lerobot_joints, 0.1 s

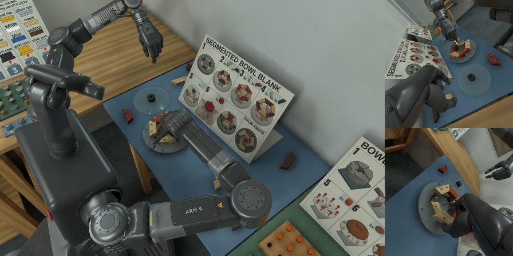R joints 105 32 -90 124 80 -54 4, 380 25 69, 25 -2 -97, 2 100 -1, 11, tips 15 28 124, 15 63 125, 6 45 63, -10 42 56, -22 42 51. L joints 106 61 -77 76 125 -98 -66, 486 344 164, 0 0 -100, 1 100 0, 22, tips 15 -21 124, 15 -72 125, 6 -44 74, -10 -40 66, -21 -39 60. Torso joints 204. Base. Camera 59 -530 931, 36 50 -79, 80 -59 -1
{"right_j1.pos": 104.7, "right_j2.pos": 32.3, "right_j3.pos": -89.9, "right_j4.pos": 124.4, "right_j5.pos": 80.3, "right_j6.pos": -54.3, "right_j7.pos": 4.1, "right_grip.pos": 12, "right_thumb_x.pos": 15.0, "right_thumb_y.pos": 27.8, "right_thumb_z.pos": 124.2, "right_index_x.pos": 15.3, "right_index_y.pos": 63.3, "right_index_z.pos": 125.3, "right_middle_x.pos": 6.3, "right_middle_y.pos": 44.7, "right_middle_z.pos": 62.8, "right_ring_x.pos": -10.4, "right_ring_y.pos": 42.0, "right_ring_z.pos": 56.3, "right_little_x.pos": -21.8, "right_little_y.pos": 41.7, "right_little_z.pos": 51.1, "left_j1.pos": 105.8, "left_j2.pos": 61.1, "left_j3.pos": -77.1, "left_j4.pos": 76.0, "left_j5.pos": 124.7, "left_j6.pos": -97.9, "left_j7.pos": -66.2, "left_grip.pos": 23, "left_thumb_x.pos": 15.3, "left_thumb_y.pos": -21.2, "left_thumb_z.pos": 124.0, "left_index_x.pos": 15.4, "left_index_y.pos": -72.3, "left_index_z.pos": 125.3, "left_middle_x.pos": 6.5, "left_middle_y.pos": -43.6, "left_middle_z.pos": 74.2, "left_ring_x.pos": -10.0, "left_ring_y.pos": -40.3, "left_ring_z.pos": 66.0, "left_little_x.pos": -21.4, "left_little_y.pos": -38.8, "left_little_z.pos": 59.6, "t1.pos": 203.6, "forward.pos": 0.0, "left.pos": 0.0, "turn_left.pos": 0.0}

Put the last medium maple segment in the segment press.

{"right_j1.pos": 104.0, "right_j2.pos": 31.8, "right_j3.pos": -90.8, "right_j4.pos": 123.9, "right_j5.pos": 79.2, "right_j6.pos": -53.6, "right_j7.pos": 4.2, "right_grip.pos": 0, "right_thumb_x.pos": 16.0, "right_thumb_y.pos": 44.1, "right_thumb_z.pos": 119.3, "right_index_x.pos": 17.7, "right_index_y.pos": 48.2, "right_index_z.pos": 120.4, "right_middle_x.pos": 6.3, "right_middle_y.pos": 44.8, "right_middle_z.pos": 62.7, "right_ring_x.pos": -10.6, "right_ring_y.pos": 42.2, "right_ring_z.pos": 56.1, "right_little_x.pos": -21.2, "right_little_y.pos": 40.9, "right_little_z.pos": 51.2, "left_j1.pos": 105.1, "left_j2.pos": 61.1, "left_j3.pos": -77.4, "left_j4.pos": 75.9, "left_j5.pos": 124.6, "left_j6.pos": -97.4, "left_j7.pos": -66.6, "left_grip.pos": 22, "left_thumb_x.pos": 15.4, "left_thumb_y.pos": -20.8, "left_thumb_z.pos": 124.0, "left_index_x.pos": 15.8, "left_index_y.pos": -72.1, "left_index_z.pos": 125.3, "left_middle_x.pos": 6.5, "left_middle_y.pos": -43.9, "left_middle_z.pos": 73.8, "left_ring_x.pos": -10.2, "left_ring_y.pos": -40.2, "left_ring_z.pos": 65.1, "left_little_x.pos": -21.0, "left_little_y.pos": -39.3, "left_little_z.pos": 59.2, "t1.pos": 207.8, "forward.pos": 0.0, "left.pos": 0.0, "turn_left.pos": 0.0}
